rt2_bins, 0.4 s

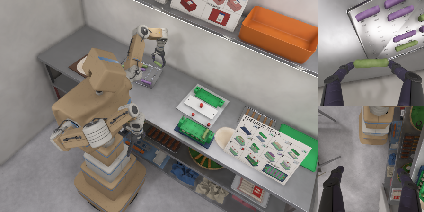R 282 -33 242, 0 0 -100, 0 100 0, 126, tips 0 -74 146, 0 74 147. L -42 731 130, 0 1 -100, -99 16 1, 79, tips 0 49 146, 0 -47 147. Base. Camera 646 -577 1414, -27 57 -78, 84 53 9

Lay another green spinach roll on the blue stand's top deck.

0 128 128 128 128 128 128 0 128 128 128 128 128 128 204 87 138 128 128 61 130 128 127 128 128 129 128 128 128 128
